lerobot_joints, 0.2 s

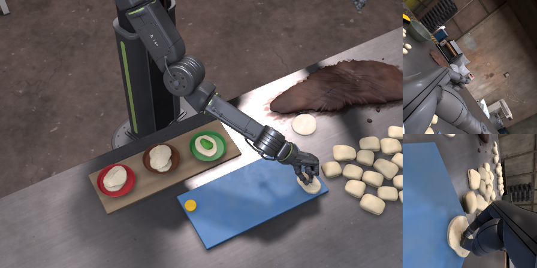R joints 41 8 -27 38 54 -33 -88, 681 -144 28, 50 -21 -84, 38 92 0, 0, tips 12 30 104, 14 43 105, 5 38 54, -8 34 49, -18 34 44. L joints 9 28 5 124 70 -44 73, 515 167 424, 25 -96 10, -96 -24 10, 81, tips 13 10 103, 18 -89 104, 3 -89 105, -11 -90 102, -24 -88 86. Torso joints 836. Camera 1119 -1091 1693, -38 43 -82, 75 66 -1
{"right_j1.pos": 41.4, "right_j2.pos": 7.9, "right_j3.pos": -27.2, "right_j4.pos": 38.1, "right_j5.pos": 54.0, "right_j6.pos": -33.3, "right_j7.pos": -87.6, "right_grip.pos": 0, "right_thumb_x.pos": 11.6, "right_thumb_y.pos": 30.1, "right_thumb_z.pos": 104.0, "right_index_x.pos": 14.0, "right_index_y.pos": 43.3, "right_index_z.pos": 105.1, "right_middle_x.pos": 5.3, "right_middle_y.pos": 37.6, "right_middle_z.pos": 54.1, "right_ring_x.pos": -8.1, "right_ring_y.pos": 34.0, "right_ring_z.pos": 49.4, "right_little_x.pos": -18.0, "right_little_y.pos": 33.9, "right_little_z.pos": 44.1, "left_j1.pos": 8.9, "left_j2.pos": 28.3, "left_j3.pos": 4.6, "left_j4.pos": 124.2, "left_j5.pos": 70.1, "left_j6.pos": -44.2, "left_j7.pos": 73.0, "left_grip.pos": 100, "left_thumb_x.pos": 12.6, "left_thumb_y.pos": 10.3, "left_thumb_z.pos": 103.3, "left_index_x.pos": 17.8, "left_index_y.pos": -89.0, "left_index_z.pos": 104.3, "left_middle_x.pos": 3.3, "left_middle_y.pos": -89.5, "left_middle_z.pos": 105.3, "left_ring_x.pos": -10.6, "left_ring_y.pos": -90.1, "left_ring_z.pos": 102.1, "left_little_x.pos": -23.6, "left_little_y.pos": -87.9, "left_little_z.pos": 85.8, "t1.pos": 836.3}

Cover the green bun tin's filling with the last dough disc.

{"right_j1.pos": 39.6, "right_j2.pos": 10.2, "right_j3.pos": -27.9, "right_j4.pos": 46.4, "right_j5.pos": 49.4, "right_j6.pos": -37.2, "right_j7.pos": -80.0, "right_grip.pos": 0, "right_thumb_x.pos": 13.5, "right_thumb_y.pos": 36.5, "right_thumb_z.pos": 102.0, "right_index_x.pos": 14.9, "right_index_y.pos": 37.4, "right_index_z.pos": 103.0, "right_middle_x.pos": 5.3, "right_middle_y.pos": 38.1, "right_middle_z.pos": 54.7, "right_ring_x.pos": -8.1, "right_ring_y.pos": 34.8, "right_ring_z.pos": 49.2, "right_little_x.pos": -17.7, "right_little_y.pos": 34.2, "right_little_z.pos": 43.7, "left_j1.pos": 8.9, "left_j2.pos": 28.4, "left_j3.pos": 4.6, "left_j4.pos": 124.3, "left_j5.pos": 70.1, "left_j6.pos": -44.2, "left_j7.pos": 73.1, "left_grip.pos": 100, "left_thumb_x.pos": 12.6, "left_thumb_y.pos": 10.3, "left_thumb_z.pos": 103.3, "left_index_x.pos": 17.8, "left_index_y.pos": -89.0, "left_index_z.pos": 104.3, "left_middle_x.pos": 3.3, "left_middle_y.pos": -89.5, "left_middle_z.pos": 105.3, "left_ring_x.pos": -10.6, "left_ring_y.pos": -90.1, "left_ring_z.pos": 102.1, "left_little_x.pos": -23.7, "left_little_y.pos": -87.9, "left_little_z.pos": 85.8, "t1.pos": 836.3}
